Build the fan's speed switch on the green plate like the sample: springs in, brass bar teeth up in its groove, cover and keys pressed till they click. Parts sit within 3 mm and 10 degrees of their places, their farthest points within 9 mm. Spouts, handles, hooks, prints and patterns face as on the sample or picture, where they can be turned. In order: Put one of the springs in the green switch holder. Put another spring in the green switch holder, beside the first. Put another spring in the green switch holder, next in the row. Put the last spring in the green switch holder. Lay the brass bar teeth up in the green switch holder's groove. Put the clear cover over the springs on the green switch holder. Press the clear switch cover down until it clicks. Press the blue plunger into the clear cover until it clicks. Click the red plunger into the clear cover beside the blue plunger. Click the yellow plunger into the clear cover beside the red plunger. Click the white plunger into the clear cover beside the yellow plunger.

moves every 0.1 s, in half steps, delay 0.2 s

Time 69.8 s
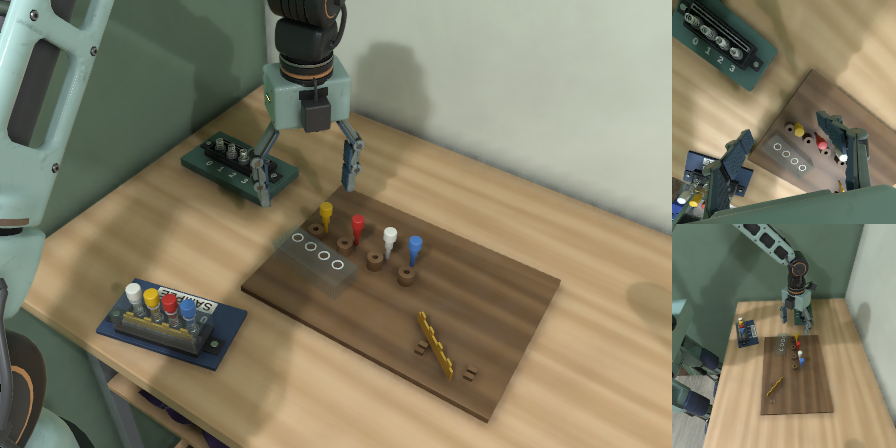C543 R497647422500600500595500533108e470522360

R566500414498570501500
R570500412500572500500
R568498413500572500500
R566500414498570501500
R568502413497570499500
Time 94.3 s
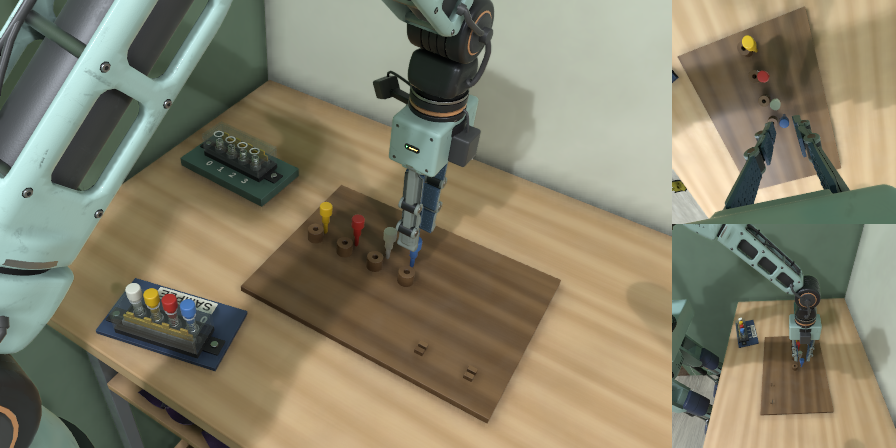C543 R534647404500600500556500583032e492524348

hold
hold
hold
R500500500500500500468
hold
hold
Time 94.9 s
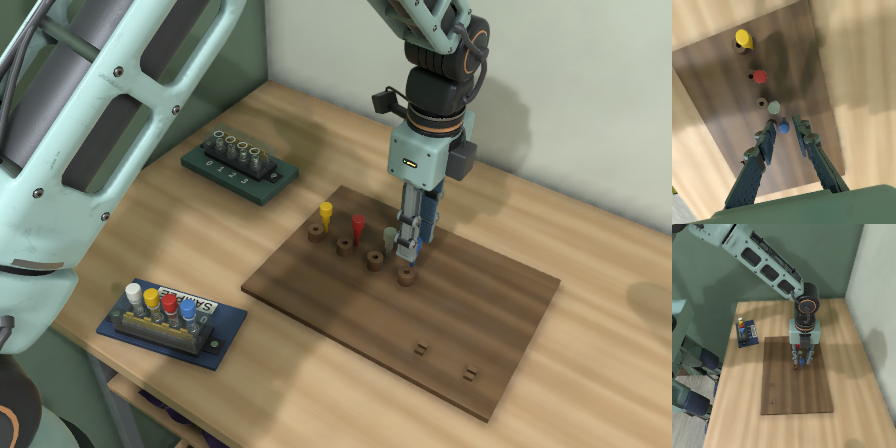C543 R534651404500600500556500583032e493526350

hold
hold
hold
hold
hold
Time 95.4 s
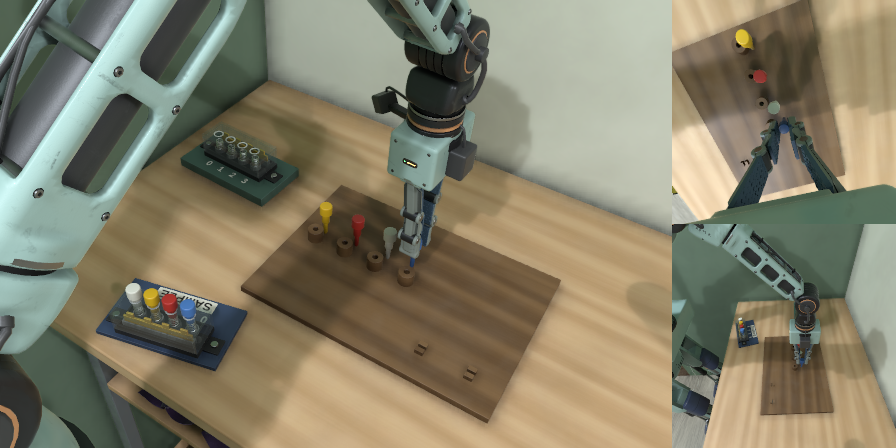C543 R534651404500600500556500583017e493526350

R500490500
R500470500
R499446503
R496424506
R481422523
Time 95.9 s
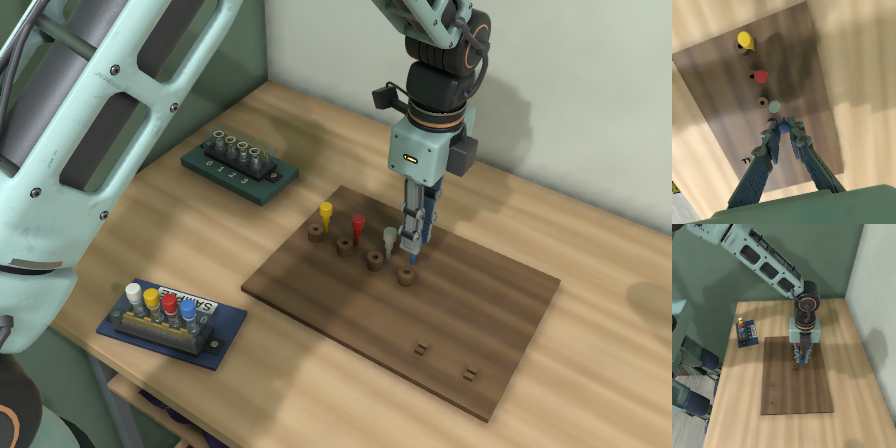C543 R534649404500600500556500583016e493525349

R459440547
R441466566
R433484574
R430492575
R427498574
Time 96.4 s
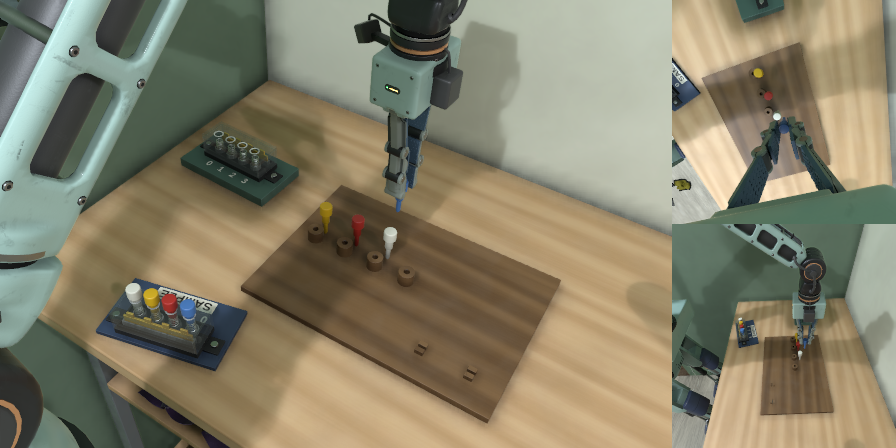C543 R526631413500600500556500583016e485520348

R425502570
R425502568
R423502565
R420500562
R416500559
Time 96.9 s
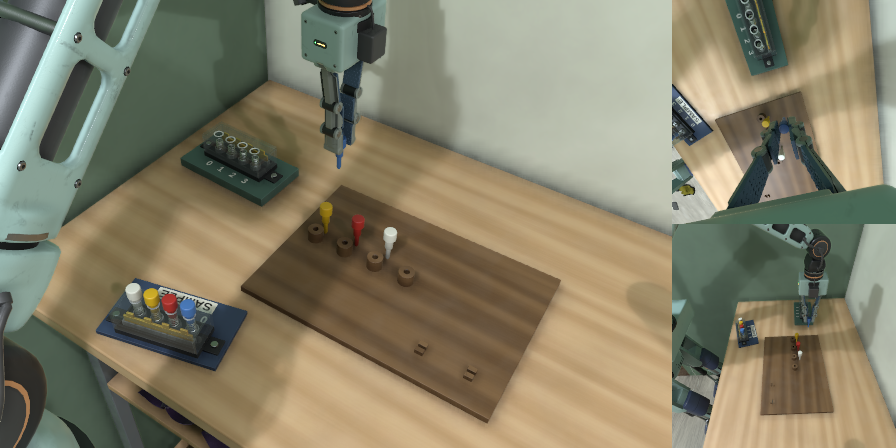C543 R506631433500600500556500583016e478524359

R415500555
R413500552
R410502549
R411504546
R412506543500498500500
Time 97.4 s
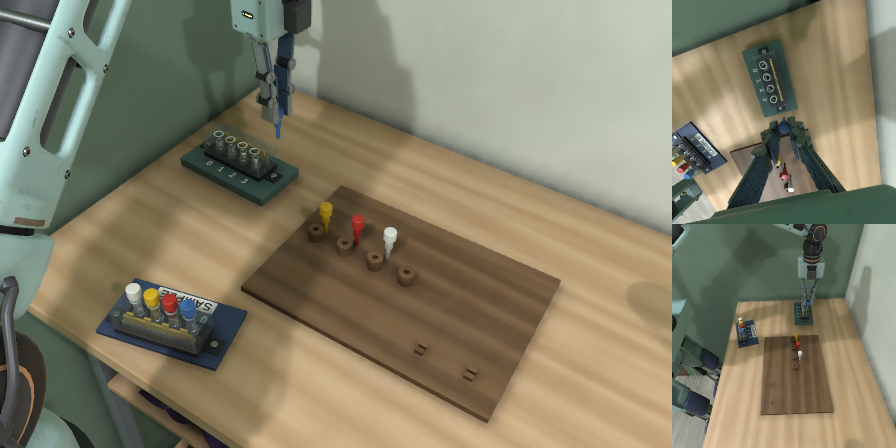C543 R485630448500600500556500583016e468531368

R429510536
R447516524
R474514511
R492506506
R498500501
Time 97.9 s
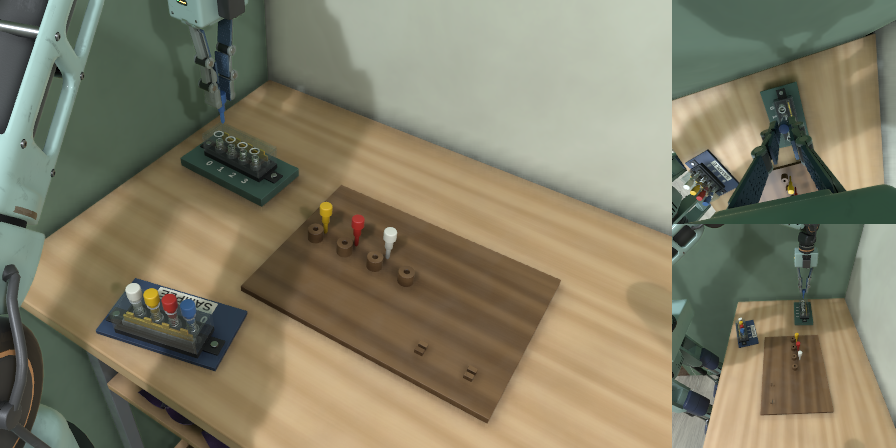C543 R462633459501600499555500583016e458538376

R500500500
hold
R500508500
R502522499
R502534499
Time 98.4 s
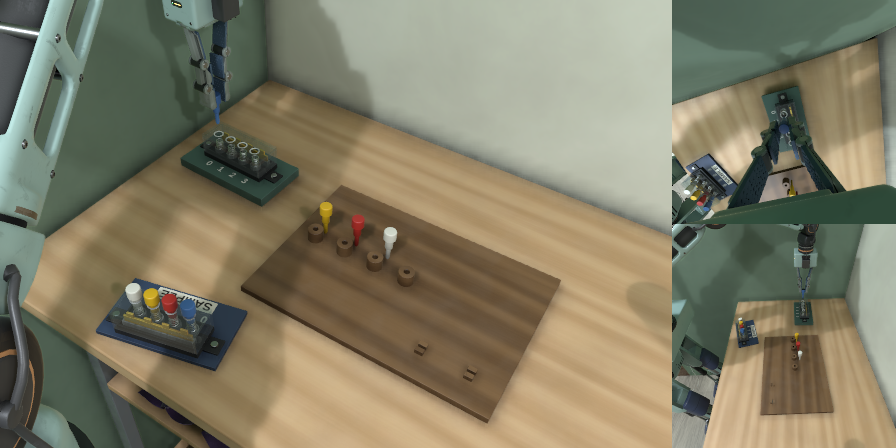C543 R460634460500600500556500583016e458539376

R502538499
R500534500
R499528498
R499522498
R500518500
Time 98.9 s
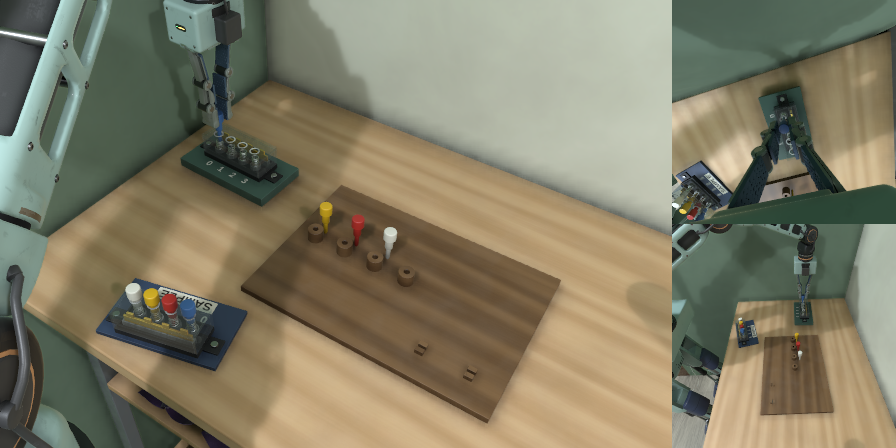C543 R461642460500600500556500583016e458542378

R500520500
R500526500
R500530500
hold
hold
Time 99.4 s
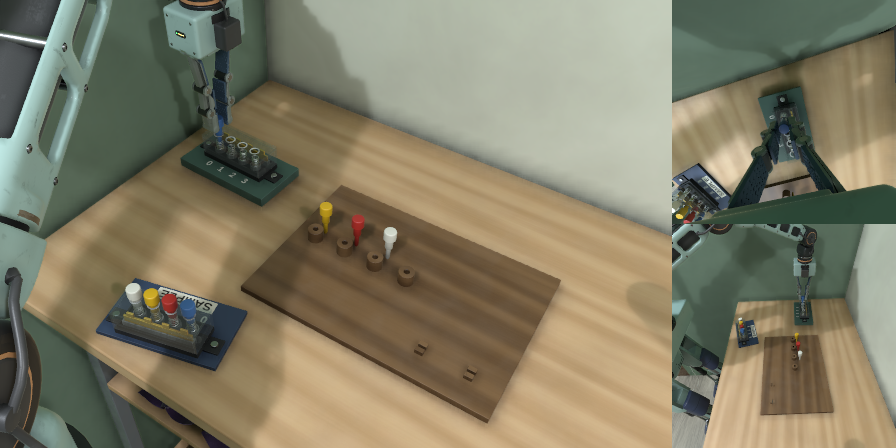C543 R460644459500600500556500583016e458543378

R501514502
R500500504
R500494504e493496499
R500492500
R500498500
R500510500
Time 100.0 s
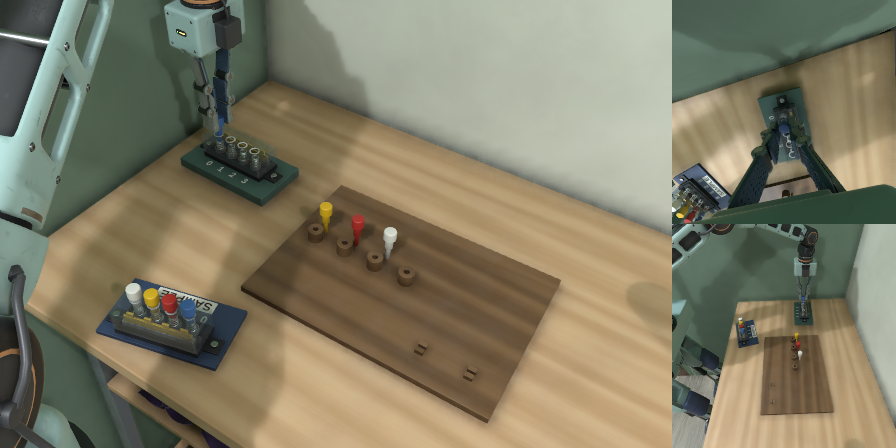C543 R460644460500600499556500583016e458543378

R500516500
R500516500
R502516499
R502514499
R500510500
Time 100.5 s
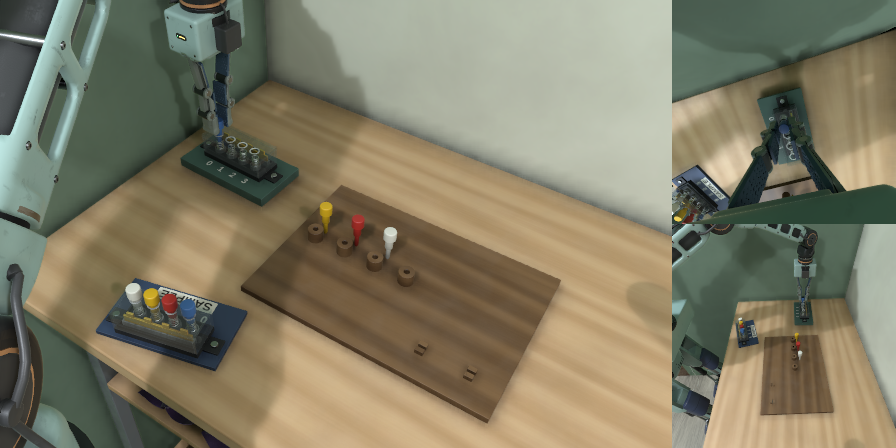C543 R460645460500600500555500583016e458543379

hold
hold
R502518499
R502528499
R502534499
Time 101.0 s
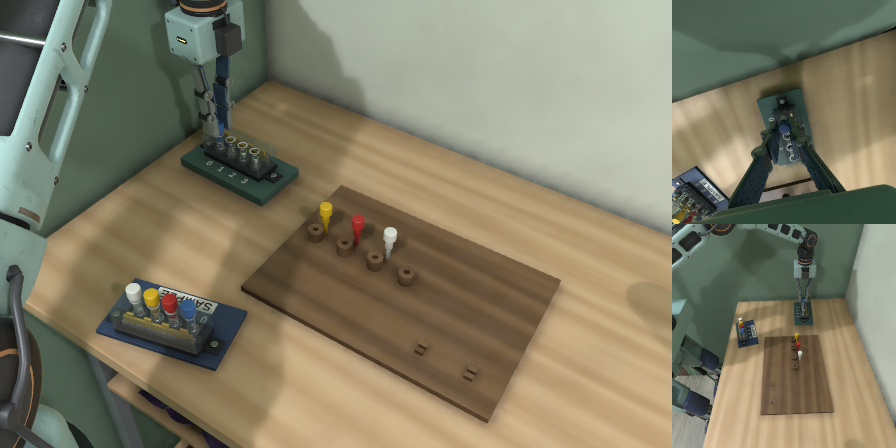C543 R460646460500600500556500583016e458544379

R503540501
R501544502
hold
R503536501
R503528501
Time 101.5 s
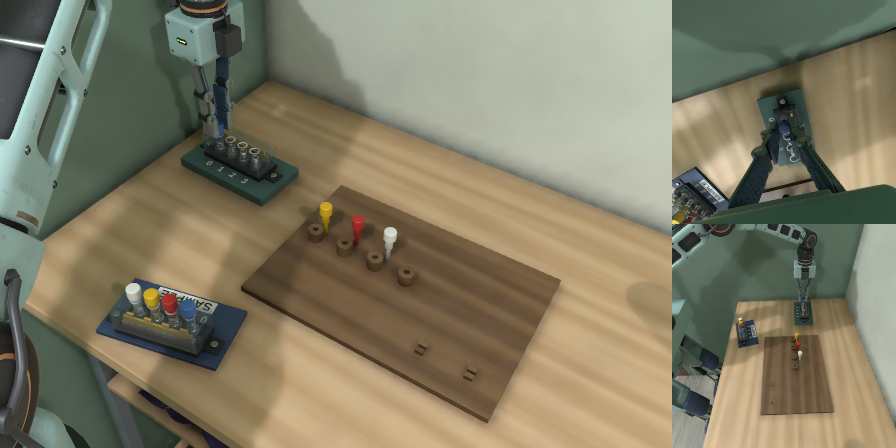C543 R460647460500600500556500583016e458545380

R503516501
R501506502
hold
R502504499
hold
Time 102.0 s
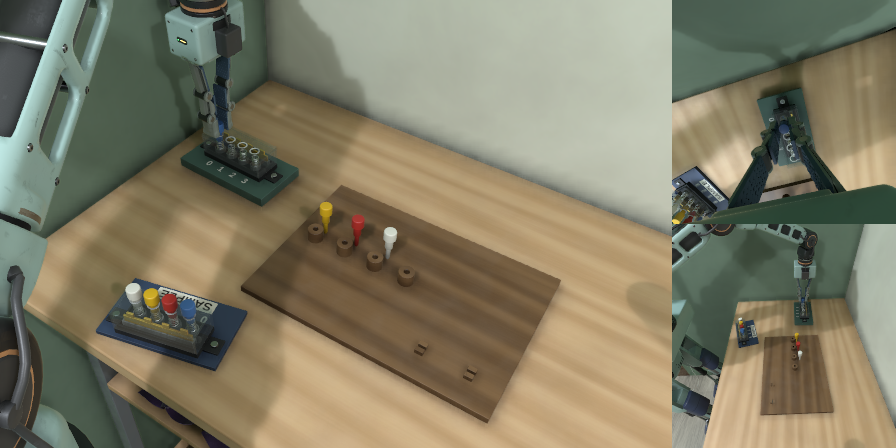C543 R460647460500600500556500583016e458544379

hold
R501504502499500498516
hold
R501504502500500500500
hold
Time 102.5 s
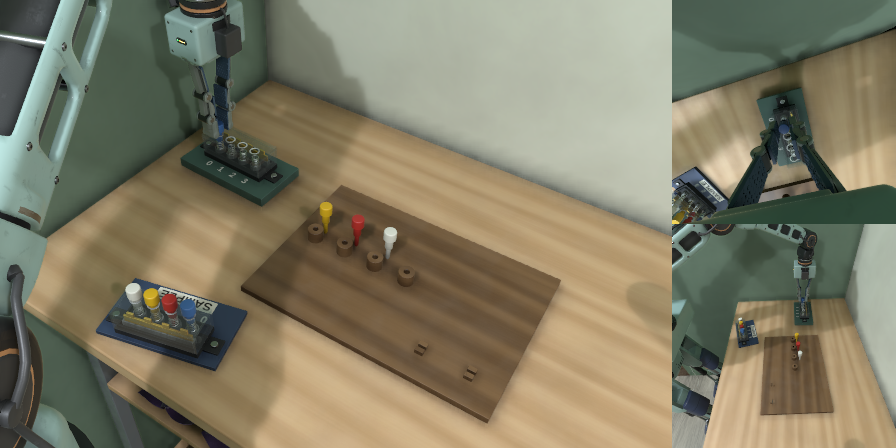C543 R460647460500600500556500583022e458544379

R503490497
R506474493
R524468479
R549474458
R570484440
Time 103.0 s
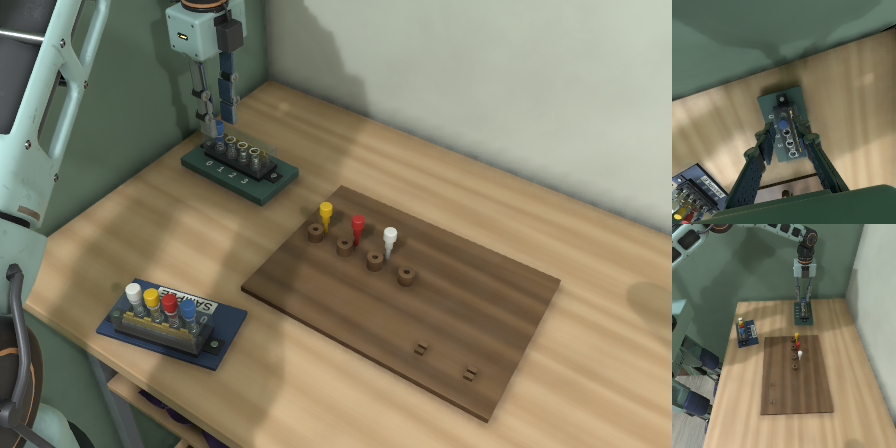C543 R461644459500600500555500583032e458542378

R577492435
R578498433
R578498433
R578498433
R576500433
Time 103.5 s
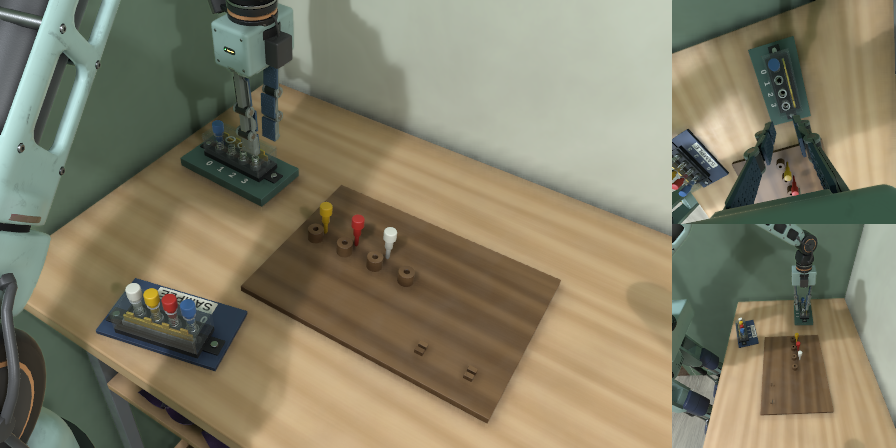C543 R481641442500600501555499583032e467529368

R578502433
R576500433
R577502435
R573506437
R563510448
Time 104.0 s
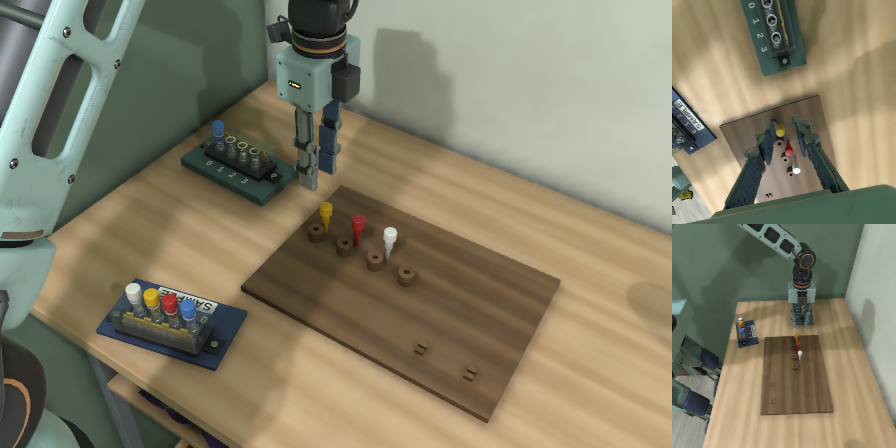C543 R502641424500600501555499583032e477522357

R543514463
R522514480
R508508492
hold
R500500500
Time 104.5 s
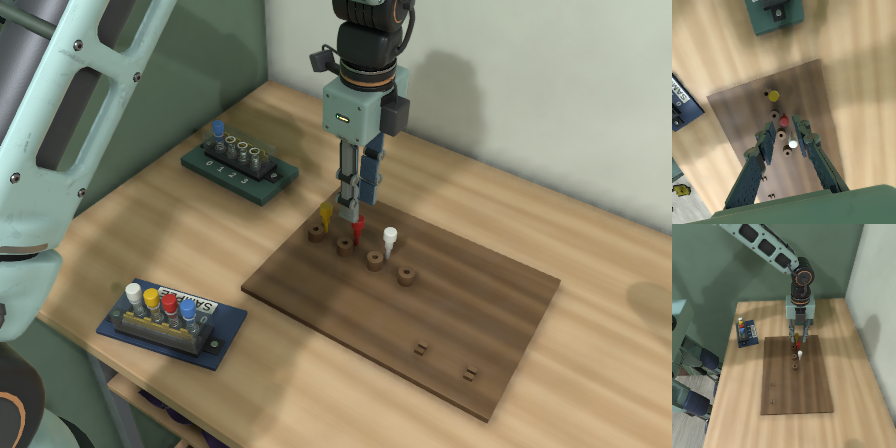C543 R515643414500600500555500583032e483521351

hold
R500508500
R500524500
R500534500
R500534500
R500524500
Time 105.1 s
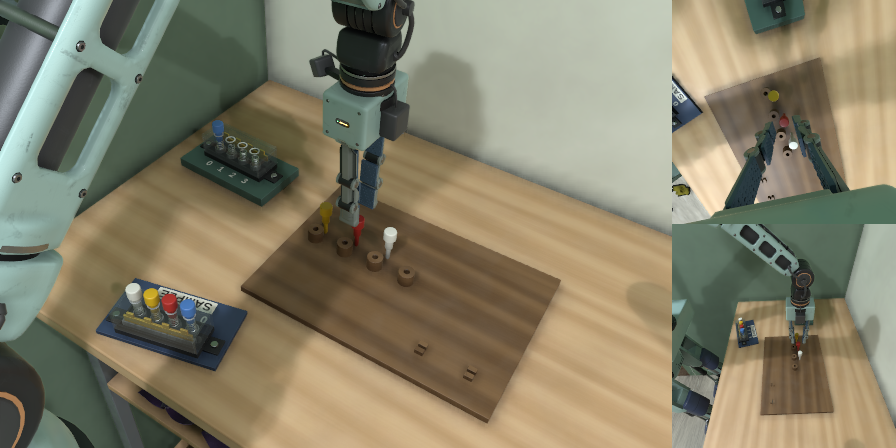C543 R515646414500600500555500583032e484522352

R500510500
hold
hold
R500500500500500500468
hold
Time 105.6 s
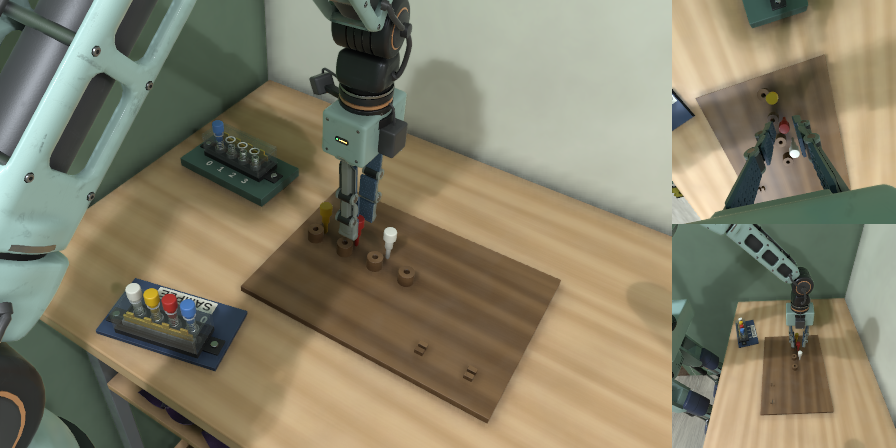C543 R515651414501600500555500583032e485524354

hold
hold
hold
hold
R500488500
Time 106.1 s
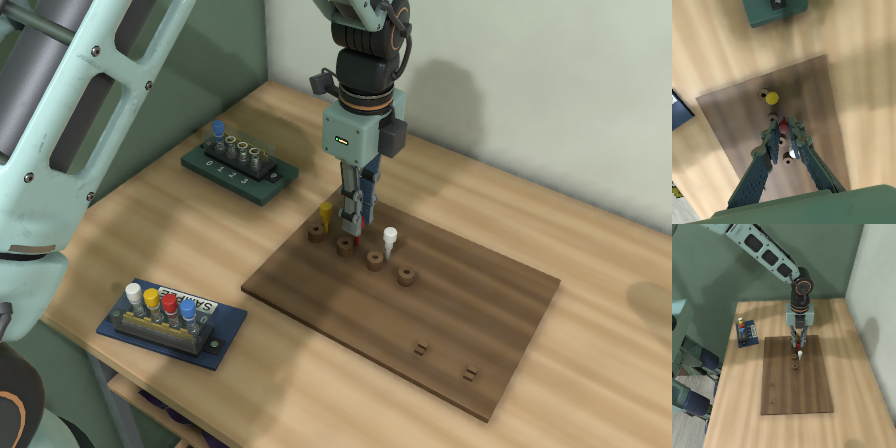C543 R515651414501600500555500583017e485524354

R499470503e486486493
R490446508
R478426520
R463422535
R443440550
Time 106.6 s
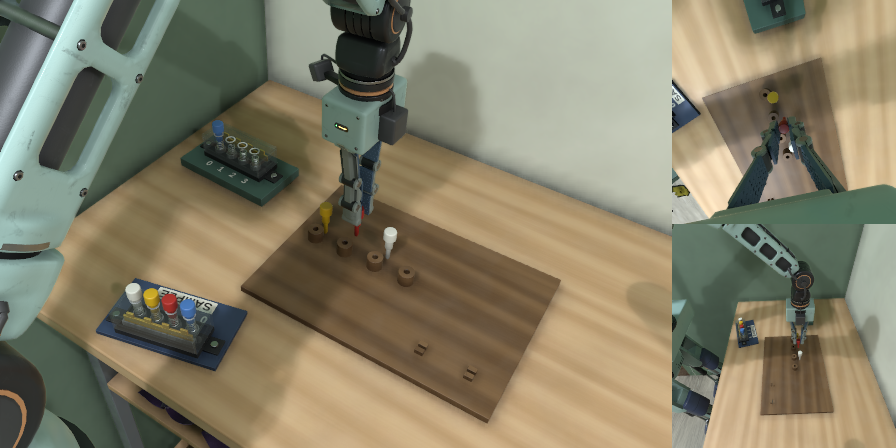C543 R514645414501600500555500583016e483521352

R430464562
R423482569
R421496570
R422502567
R421502570
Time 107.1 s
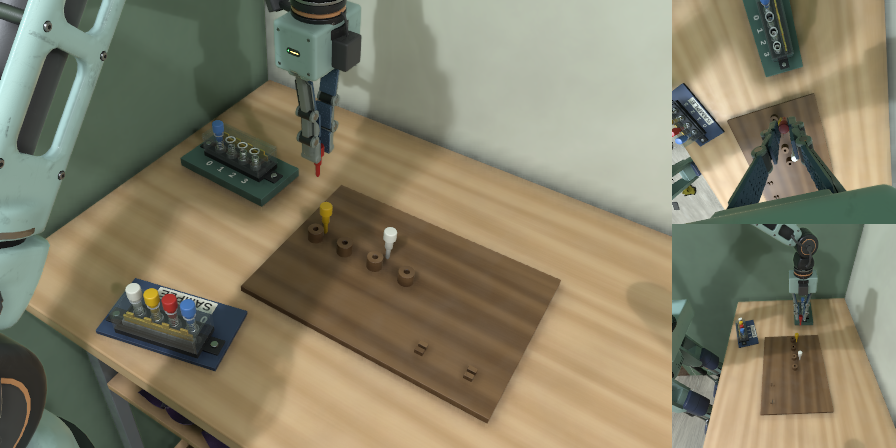C543 R498630428501600500555500583016e474519355

R421500570
R420502568
R424506567
R438512554
R455516538
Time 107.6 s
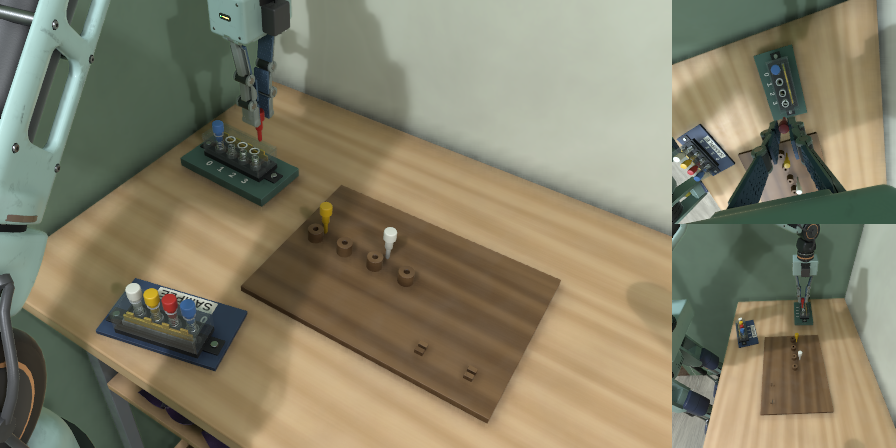C543 R478630445501600499555500583016e465528367

R474514522
R491506510
hold
hold
hold
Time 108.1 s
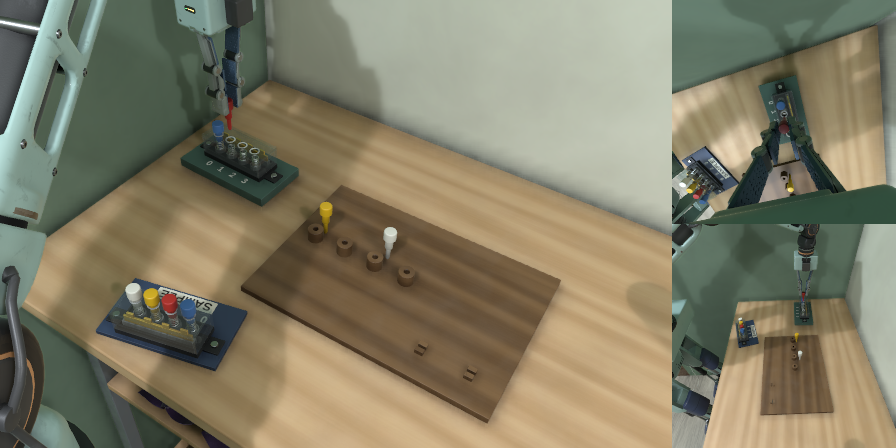C543 R465633456501600500556500583016e460536374

R500516500
R500530500
R500538500
R500536500
R500532500
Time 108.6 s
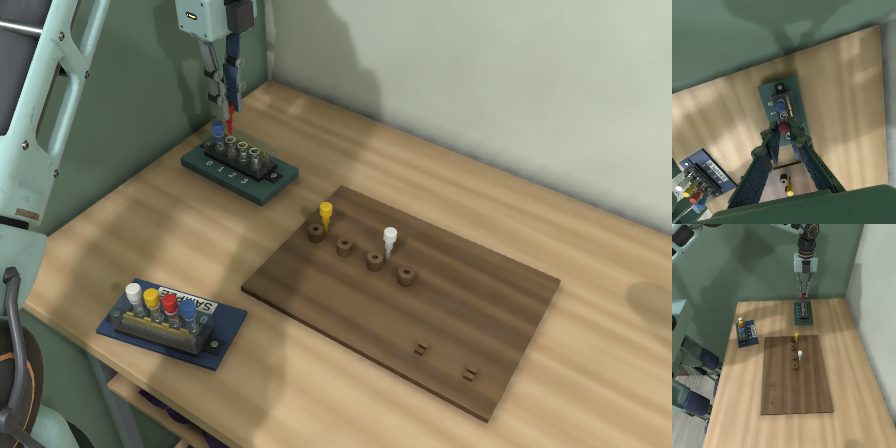C543 R465637456500600500555500583016e461537374

R502526499
R502520499
R500516500
R500518500
R500514500
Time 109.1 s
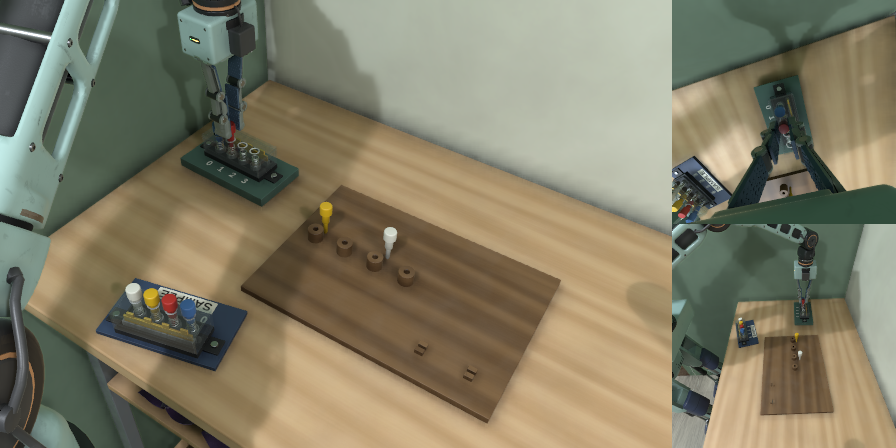C543 R465644456500600500555500583016e461540376

R502510499
hold
hold
R503518501
R502528499
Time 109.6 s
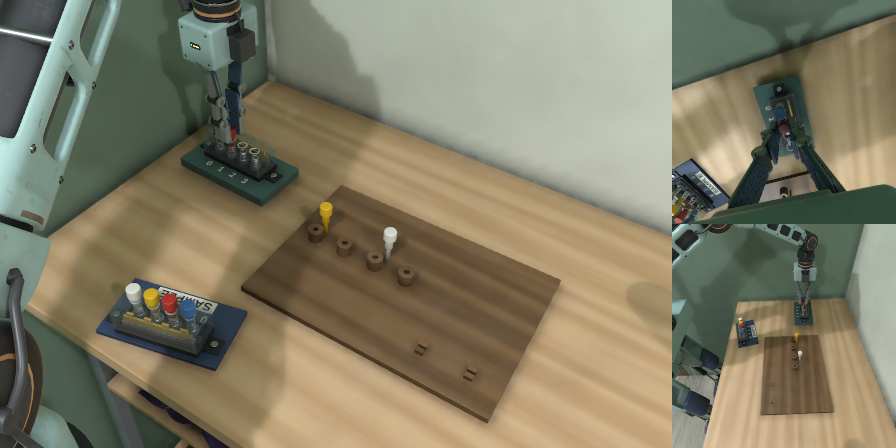C543 R465646456500600500555500583016e461541377

R502534499
R503540501
R503542501
R503544501
R503536501
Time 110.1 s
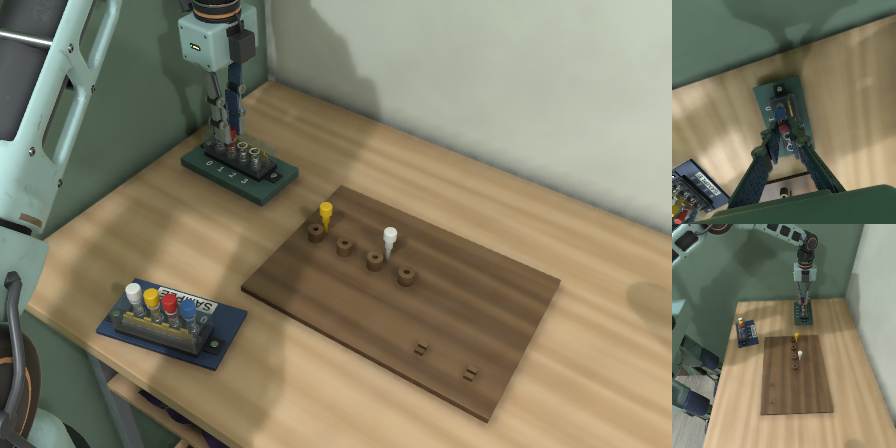C543 R465646456500600500555500583016e461542377

R502526499
R502516499
R502506499
R503504501
hold
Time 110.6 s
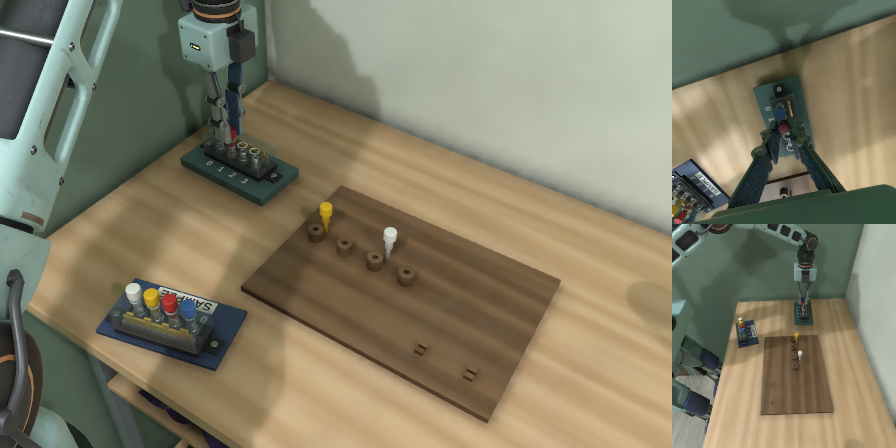C543 R465646456500600500555500583016e461541377

hold
R500500500500500500500
hold
hold
hold
R500500500500500500516
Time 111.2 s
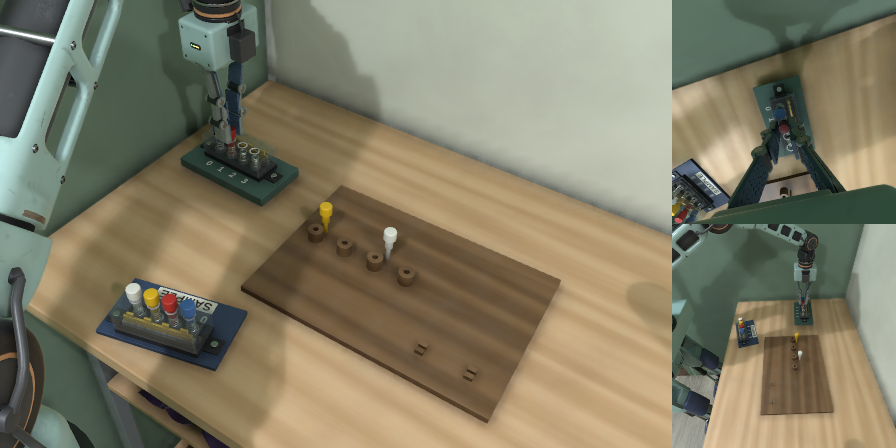C543 R465646456500600500555500583016e461541377

hold
hold
hold
R500494500
R502478499
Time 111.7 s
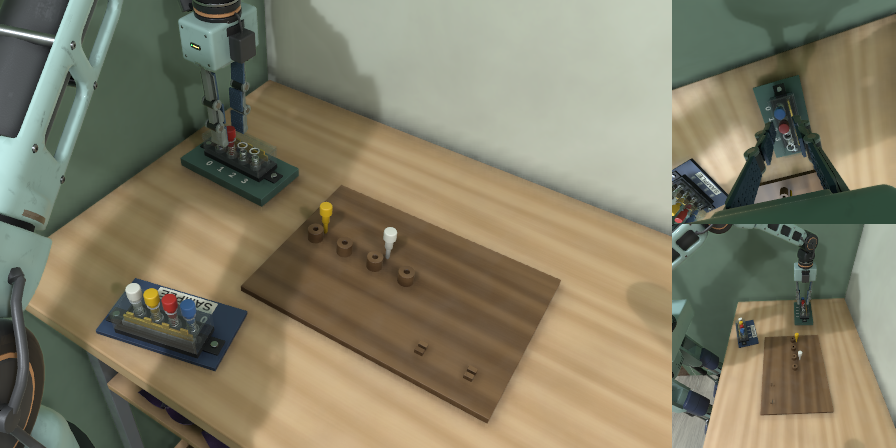C543 R465646456500600500555500583032e461541377

R510466492
R528460473
R548466454
R563480439
R571492431
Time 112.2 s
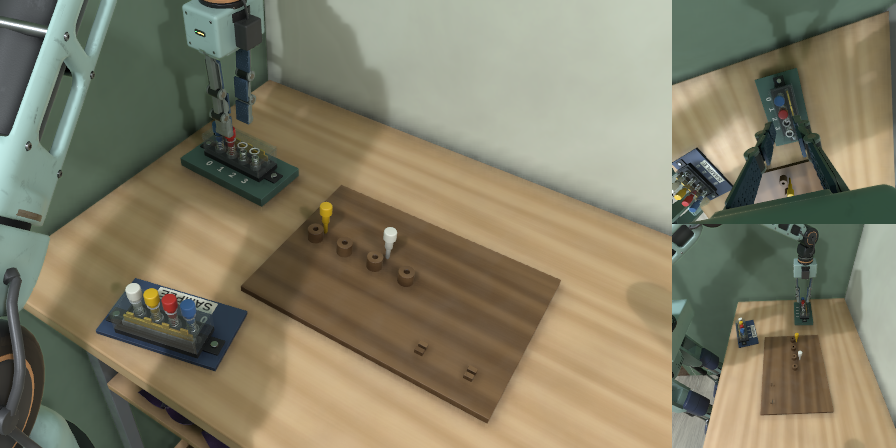C543 R469639453500600500555500583032e463536374

R570498429
R570500429
R572502429
R569506432
R566514435
